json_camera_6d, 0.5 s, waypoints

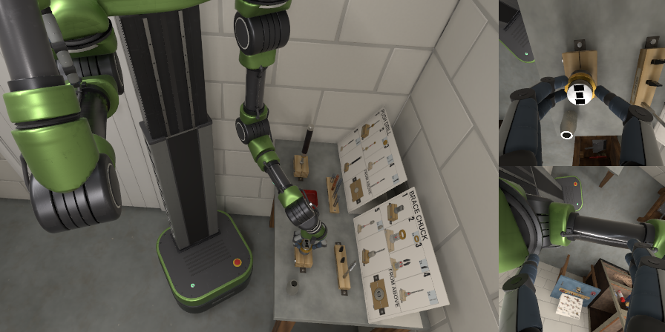R -324 -186 557, -4 63 78, 49 69 -53, 126, tips 0 -75 146, 12 74 147, -12 74 147. L 217 296 1239, -7 60 80, 97 21 -8, 38, tips 0 27 144, 12 -28 146, -12 -29 146. Camera 2034, 4 -63 -78
{"right": {"position": [-0.324, -0.186, 0.557], "rotation": [0.873, -0.355, 0.335, 0.486, 0.693, -0.533], "gripper": 0.126, "thumb": [0.000, -0.075, 0.146], "index": [0.012, 0.074, 0.147], "middle": [-0.012, 0.074, 0.147]}, "left": {"position": [0.217, 0.296, 1.239], "rotation": [0.219, -0.774, 0.594, 0.973, 0.215, -0.079], "gripper": 0.038, "thumb": [0.000, 0.027, 0.144], "index": [0.012, -0.028, 0.146], "middle": [-0.012, -0.029, 0.146]}}

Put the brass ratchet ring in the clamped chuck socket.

{"right": {"position": [-0.324, -0.186, 0.557], "rotation": [0.873, -0.354, 0.334, 0.485, 0.693, -0.533], "gripper": 0.126, "thumb": [0.000, -0.075, 0.146], "index": [0.012, 0.074, 0.147], "middle": [-0.012, 0.074, 0.147]}, "left": {"position": [0.216, 0.305, 1.250], "rotation": [0.220, -0.774, 0.594, 0.973, 0.215, -0.080], "gripper": 0.023, "thumb": [0.000, 0.003, 0.136], "index": [0.012, -0.006, 0.140], "middle": [-0.012, -0.007, 0.140]}}
